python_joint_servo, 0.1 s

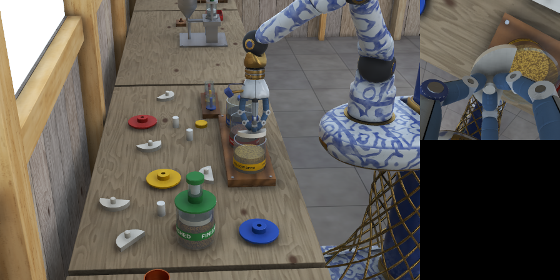R joints -46 33 -62 120 50 56 59, 449 15 976, 3 18 -98, -26 -95 -18, 9, tips 0 -13 145, 11 7 146, -10 6 146. Torso joints 576. Base. Camera 932 1483 1749, -20 -86 -47, -97 23 0
arm.servo_j([-0.805, 0.575, -1.084, 2.102, 0.875, 0.969, 1.032])
arm.gripper.move(0.009)
arm.move_thumb(0.000, -0.013, 0.145)
arm.move_index(0.011, 0.007, 0.146)
arm.move_middle(-0.010, 0.006, 0.146)
torso.move(0.576)
base.move(0.000, 0.000, 0.000)

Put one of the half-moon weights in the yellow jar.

arm.servo_j([-0.711, 0.623, -1.091, 2.101, 0.933, 1.003, 1.139])
arm.gripper.move(0.011)
arm.move_thumb(0.000, 0.006, 0.134)
arm.move_index(-0.014, -0.009, 0.127)
arm.move_middle(0.014, -0.008, 0.127)
